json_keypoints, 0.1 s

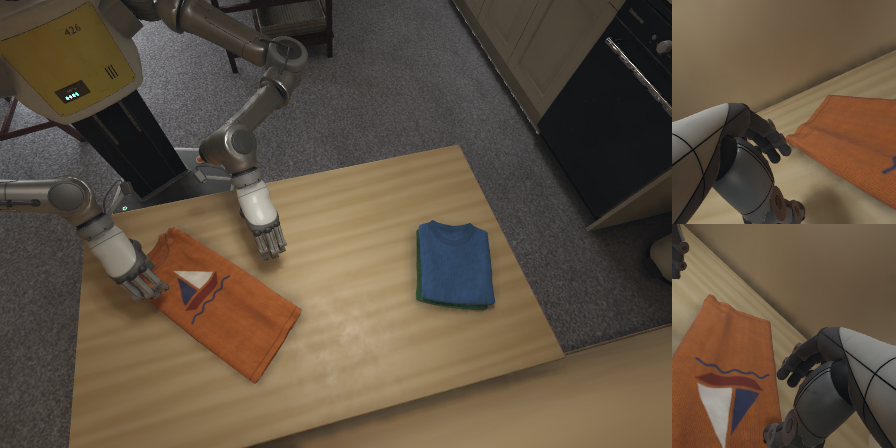R 635 -158 109, 14 4 -99, 98 -16 13, 53, tips 13 16 134, 25 86 135, 7 86 135, -11 86 132. L 732 67 108, 15 -14 -98, -96 20 -18, 54, tips 13 -15 134, 25 -86 136, 6 -86 135, -11 -86 131. Base. Camera 1093 -34 871, -33 31 -89, 68 73 0
{"right": {"points": [618.2, -163.0, 228.2, 599.1, -152.5, 104.6, 671.0, -164.0, 114.3], "thumb": [12.9, 16.2, 134.5], "index": [24.9, 86.0, 135.5], "middle": [6.9, 85.7, 135.2], "ring": [-11.1, 86.3, 131.6]}, "left": {"points": [714.1, 83.9, 225.5, 696.2, 74.5, 101.6, 767.7, 59.5, 114.6], "thumb": [12.8, -15.4, 134.4], "index": [24.7, -85.7, 135.7], "middle": [6.4, -85.9, 135.3], "ring": [-11.3, -86.3, 131.3]}, "base": [0.0, 0.0, 0.000]}

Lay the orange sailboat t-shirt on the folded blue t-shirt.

{"right": {"points": [639.8, -170.0, 221.6, 617.1, -158.5, 98.7, 690.1, -163.2, 106.9], "thumb": [13.0, 16.0, 134.5], "index": [24.8, 85.7, 135.5], "middle": [6.8, 85.7, 135.2], "ring": [-11.1, 86.5, 131.6]}, "left": {"points": [709.2, 63.0, 219.6, 688.2, 49.9, 96.4, 761.2, 40.7, 107.4], "thumb": [13.2, -15.1, 134.4], "index": [24.7, -85.9, 135.7], "middle": [6.4, -86.0, 135.3], "ring": [-11.3, -86.5, 131.3]}, "base": [0.0, 0.1, 0.000]}
